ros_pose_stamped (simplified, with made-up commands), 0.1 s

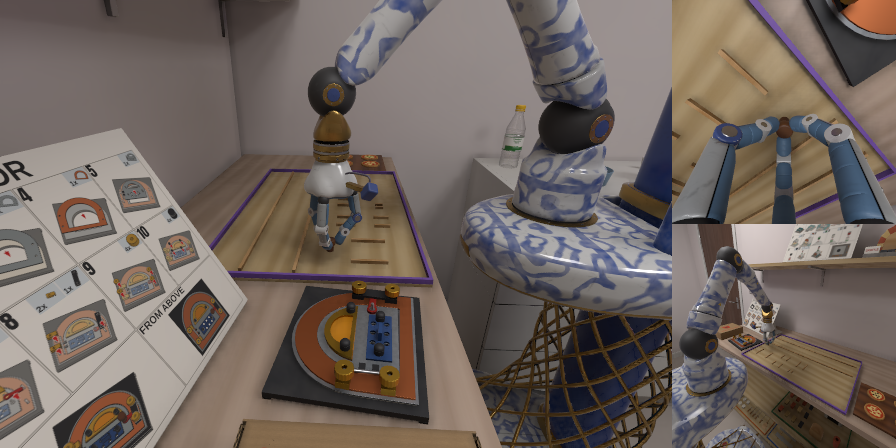R 493 100 53, 1 0 -100, 96 27 1, 14, tips 0 -15 146, 14 8 146, -13 7 146. Base. Camera 451 669 348, 5 -90 -42, -100 -6 1
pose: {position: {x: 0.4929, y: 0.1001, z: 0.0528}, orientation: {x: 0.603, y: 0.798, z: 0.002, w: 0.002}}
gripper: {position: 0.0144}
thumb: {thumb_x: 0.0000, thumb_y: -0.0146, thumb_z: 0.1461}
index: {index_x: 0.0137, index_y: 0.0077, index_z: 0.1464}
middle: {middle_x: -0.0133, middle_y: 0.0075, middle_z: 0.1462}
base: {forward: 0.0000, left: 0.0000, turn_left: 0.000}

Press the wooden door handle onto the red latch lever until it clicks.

pose: {position: {x: 0.4904, y: 0.1054, z: 0.0705}, orientation: {x: 0.603, y: 0.798, z: 0.002, w: 0.002}}
gripper: {position: 0.0000}
thumb: {thumb_x: 0.0000, thumb_y: -0.0071, thumb_z: 0.1425}
index: {index_x: 0.0034, index_y: 0.0023, index_z: 0.1408}
middle: {middle_x: -0.0031, middle_y: 0.0020, middle_z: 0.1408}
base: {forward: 0.0000, left: 0.0001, turn_left: 0.000}
